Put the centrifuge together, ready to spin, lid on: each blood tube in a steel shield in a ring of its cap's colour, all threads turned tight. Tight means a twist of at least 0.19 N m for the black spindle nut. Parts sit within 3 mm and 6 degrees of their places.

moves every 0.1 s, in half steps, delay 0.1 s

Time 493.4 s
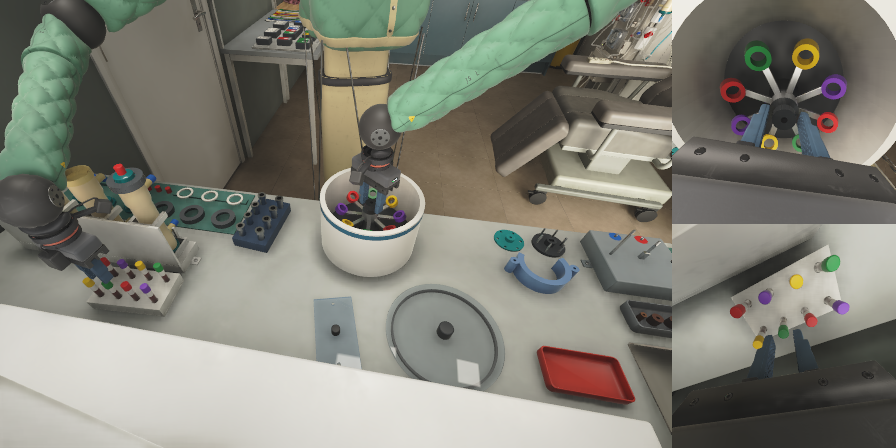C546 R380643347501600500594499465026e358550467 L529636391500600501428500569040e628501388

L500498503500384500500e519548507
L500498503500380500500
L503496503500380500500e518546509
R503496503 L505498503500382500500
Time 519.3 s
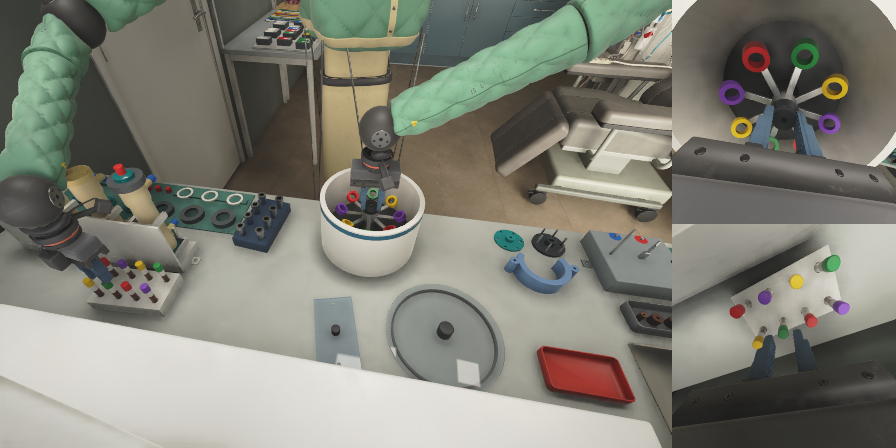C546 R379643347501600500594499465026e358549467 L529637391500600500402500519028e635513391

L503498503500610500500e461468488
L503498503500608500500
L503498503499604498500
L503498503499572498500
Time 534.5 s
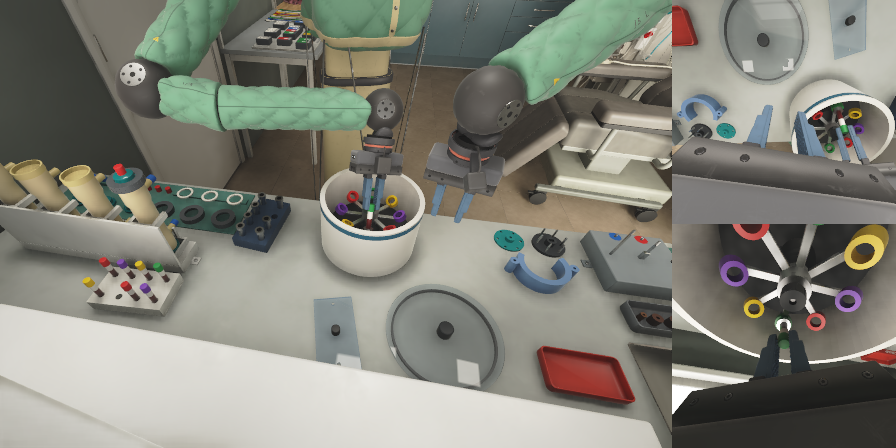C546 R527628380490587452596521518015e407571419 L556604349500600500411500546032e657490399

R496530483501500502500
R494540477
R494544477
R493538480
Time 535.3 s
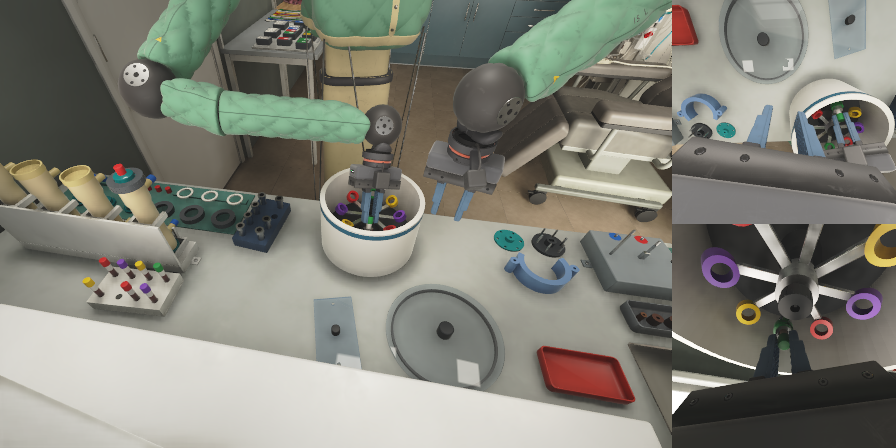C546 R526635376490587452596521519016e408572419 L557604349500600500411500546032e657490399

R498498501500500500511
R498496504
hold
hold
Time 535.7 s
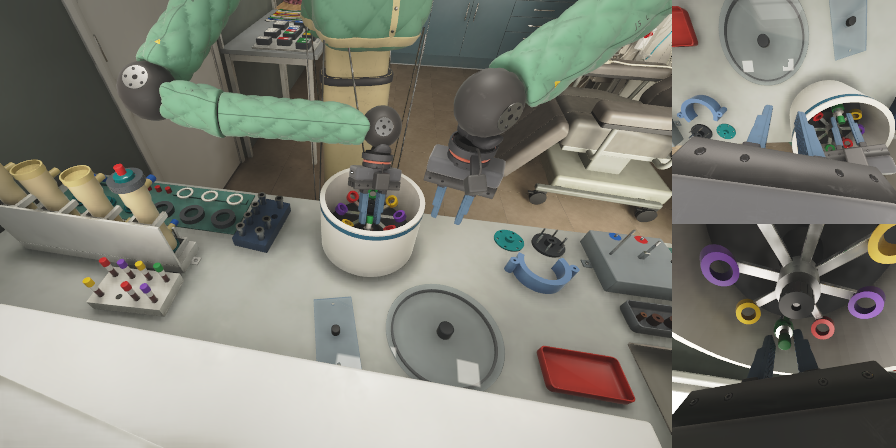C546 R526635375490587452596521519026e408572419 L556605348500600500411500546032e657490399

R502490509500500500500
R503482513e506504500
R503474516 L500498503
R502462522502502499500 L494502505500498500500
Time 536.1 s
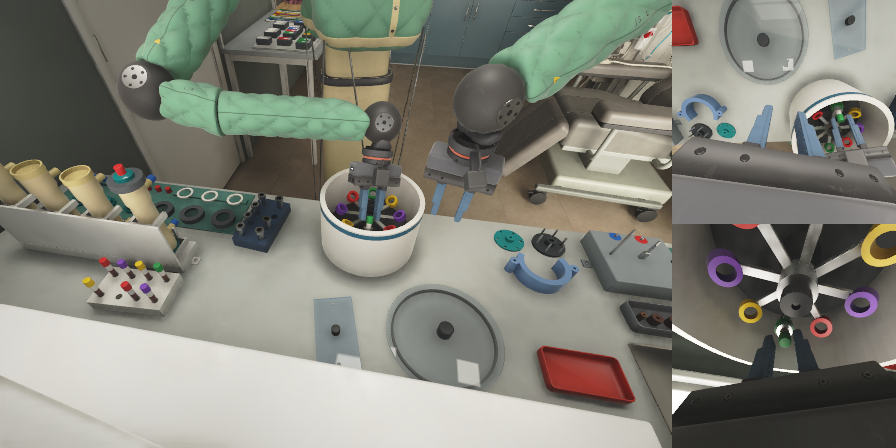C546 R526632377490587453596521519026e407572420 L556604349500600500411500546032e657490400

R494448521503504497500 L485506513e477508488
R466452510503506495500 L469508526500496500500
R434462496506510492500 L454508539500494500500
R409472485511514488500 L439512549500492500500
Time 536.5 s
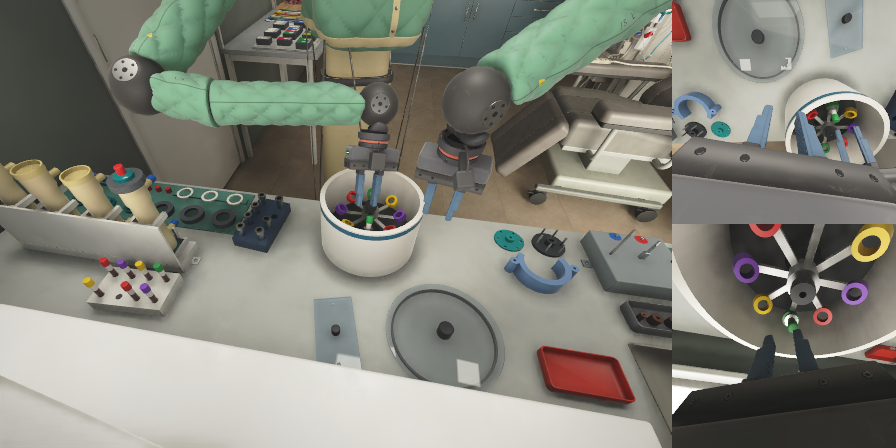C546 R522624379491589455597518516026e404569420 L552605352500600500410500544032e654489398

R397478480514518486500 L430514556500492500500
R389486476514520483500 L425516560500490500500e438522473
R390492478516520484500 L424516559500490500500e430518473
R390498478516522484500 L424514559500490500500
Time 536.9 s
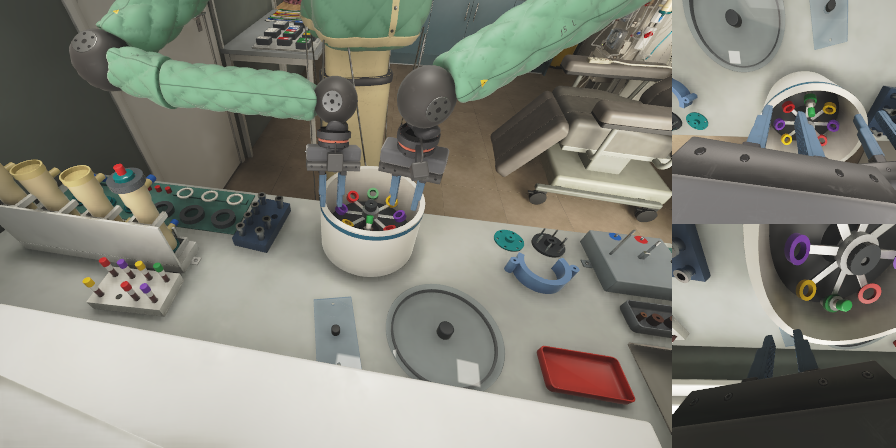C546 R500620375496593464600507505026e386560431 L538609363500600500408500538032e645492394

R391504476517522486500 L427514559500488500500
R394510477517524486500 L428512560500488500500
R394516477520524486500 L426514562500488500500e431524480
R394522477520524486500 L425512560500488500500e426524481
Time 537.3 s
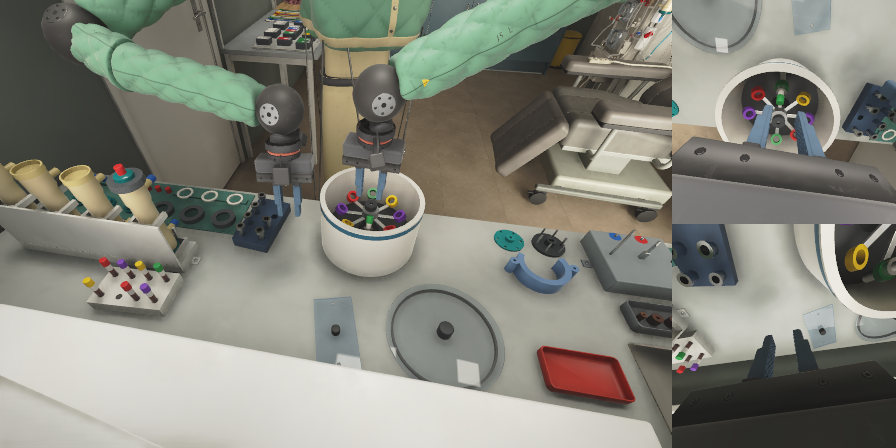C546 R478622370501597476599496488026e371551444 L522612375501600500405501531032e633494390

R394522477520526486500 L425514557498488501500e426528484
R395524478519526489500 L427516559498488501500e427532485
R397524480519526489500 L428522560500486500500e426538486
R397520480521524490500 L430522556501486502500e419536490
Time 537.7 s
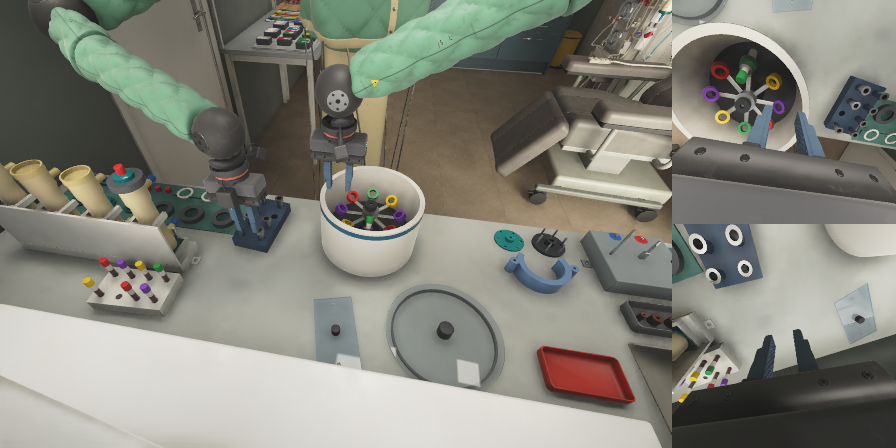C546 R453628364508599491594490467026e361543455 L504616388501600500402501521032e614499386

R395528481522524492500 L432532559501488502500
R395520478520524493500 L431530558500488500500
R394522482520524493500 L432536559500488500500
R391520485520524493500 L434542558500488500500
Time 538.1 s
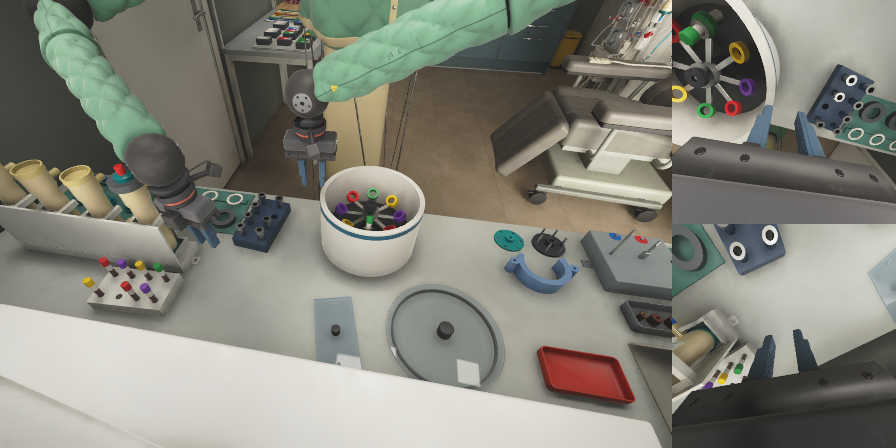C546 R433633360513599503587490452026e358542458 L491622398501600500401501513032e603505385

R393518488519522495500 L440544556498488501500
R393516491519520497500 L443548556498490501500e426554508
R394516498519520497500 L447552552498490501500e428556511
R397516505516518497500 L449558551500490500500e426562515
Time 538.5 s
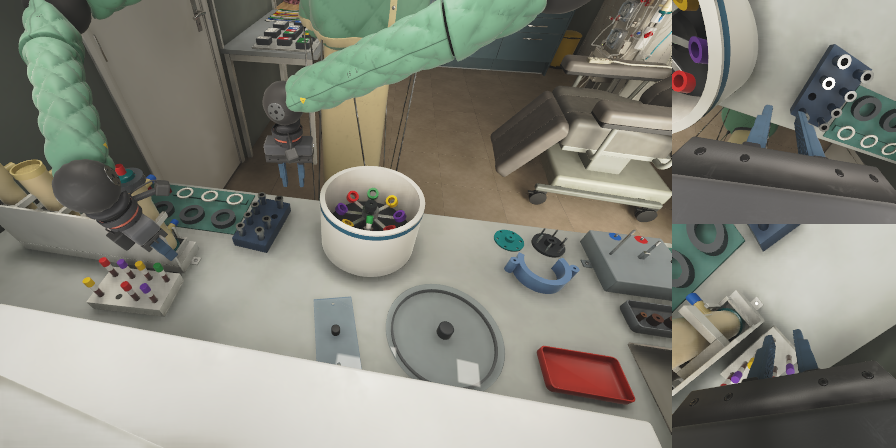C546 R410638357518597515578495438026e357540461 L478633409501600500400501505032e588515386

R409514513513514500500 L452560548500490500500
R438514513508508501500 L459556542
R464514510 L468550537498494501500
R490508506 L482534523e476550515
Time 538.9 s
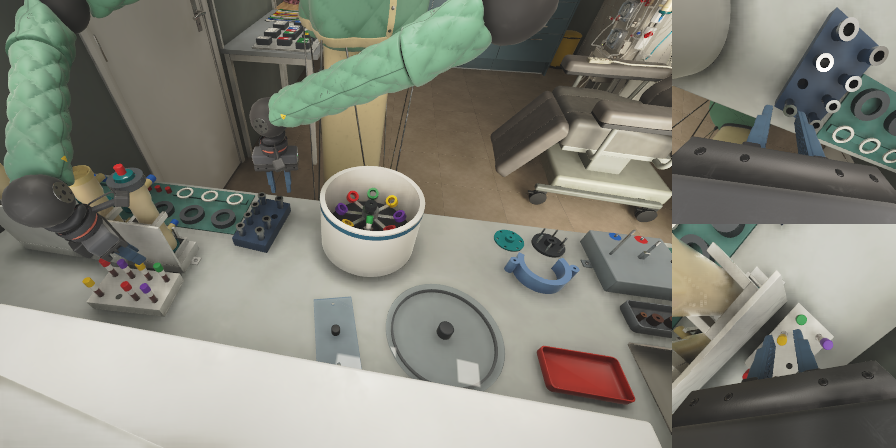C546 R394642359521595522573499431026e356540463 L469645418501600500400501499032e575526389

R500500503 L493522514e492548512
L500510506
L501502504501500502500
hold
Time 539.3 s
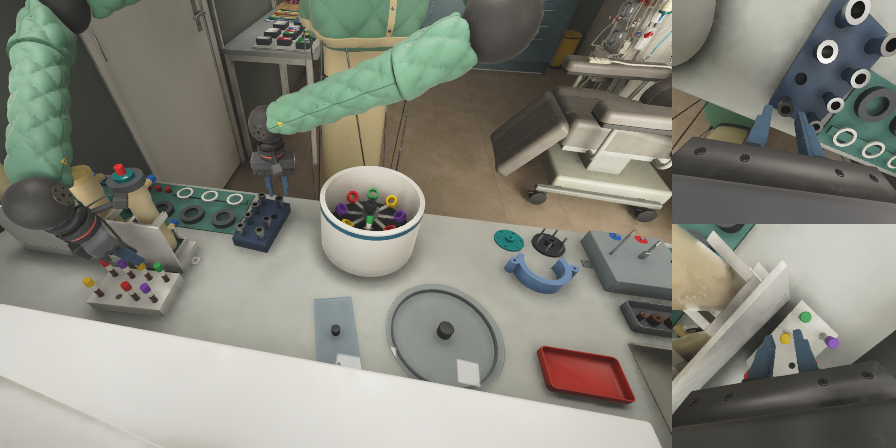C546 R393643359521595522573500431026e356540463 L467650421501600500400501498032e573534391

hold
L498506501
L497516500
L498522501e493534511
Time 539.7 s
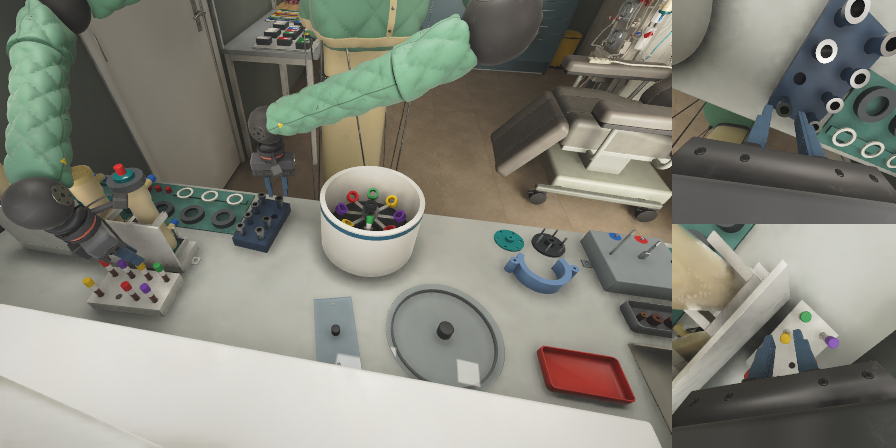C546 R393643359521595522573500431026e356540463 L466651421500600500400500498032e573534391

L501520502e502542512
L504512502e507544512
L504504502e509540511
Le504524507
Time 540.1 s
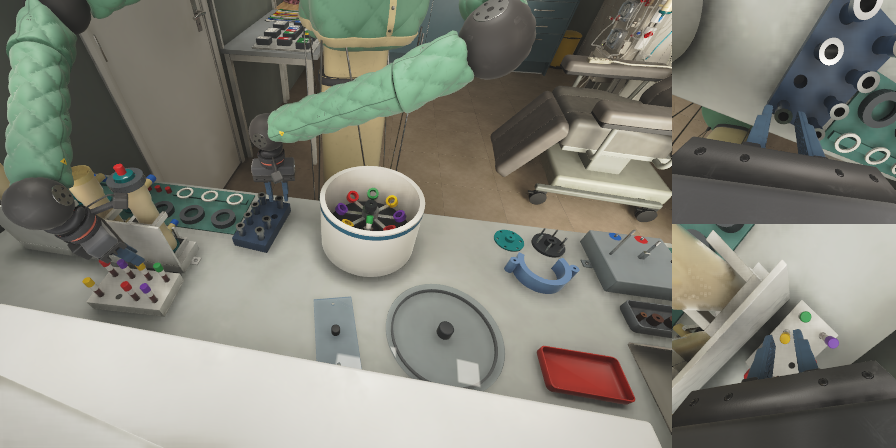C546 R393642359521595522573500431026e356540463 L466655420500600500400500498032e575542393

hold
L500498503
L500498503500500500468
hold
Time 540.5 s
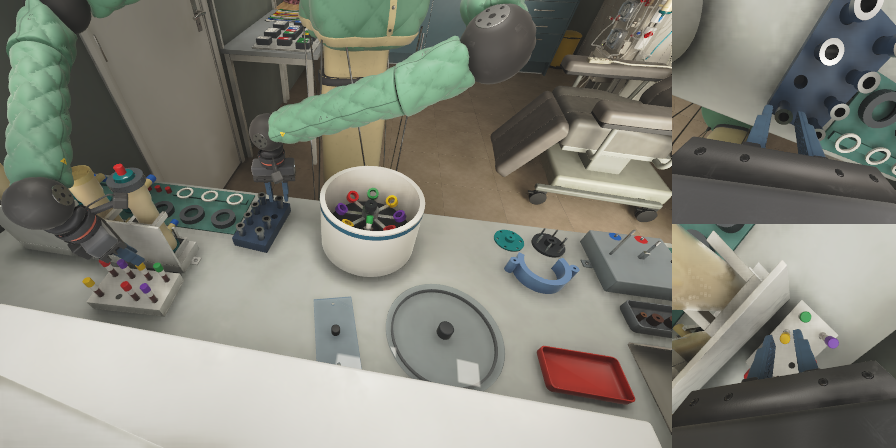C546 R393643359521595522573500431026e356540463 L466655421500600500400500498032e575543393

hold
hold
L503494503
L501484502
L501468502
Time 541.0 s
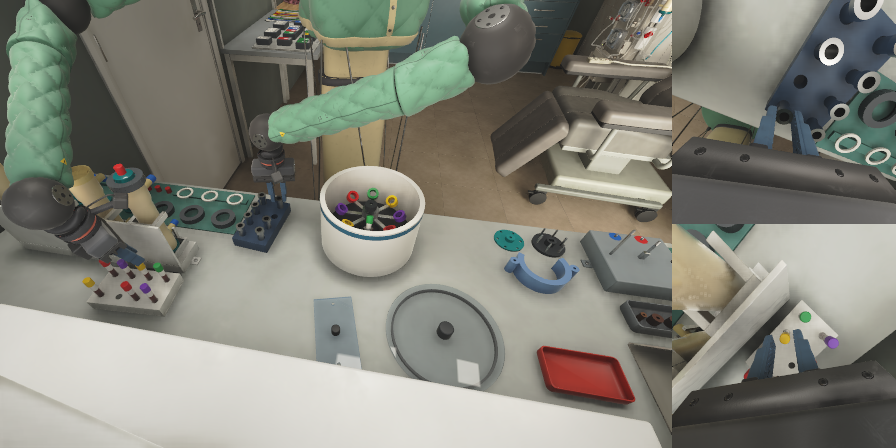C546 R393643359521595522573500431026e356540463 L466655421500600500400500498021e576542393

L503442500498500501500
L509422498497502503500
L530416486495504507500
L551418473493506511500
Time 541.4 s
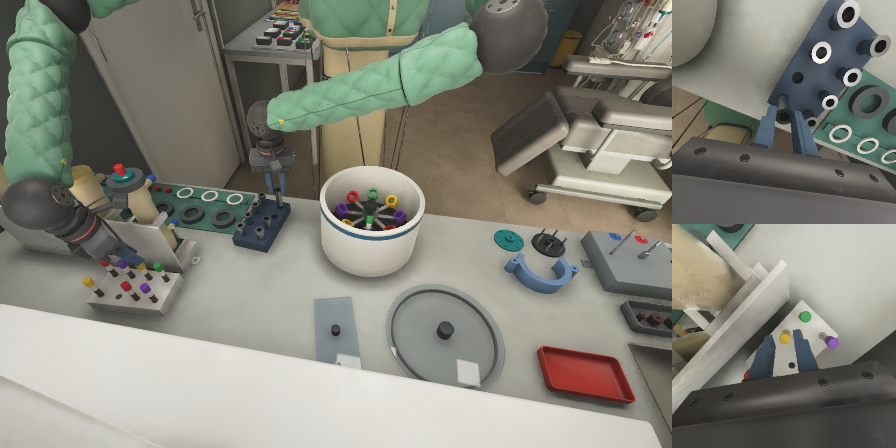C546 R393643359521595522573500431026e356540463 L466645420499600499400499498021e578537391

L564422462490508513500e583440480
L571420456489510515500e594436484
L574420454487510516500e602438490
L573420457486510517500
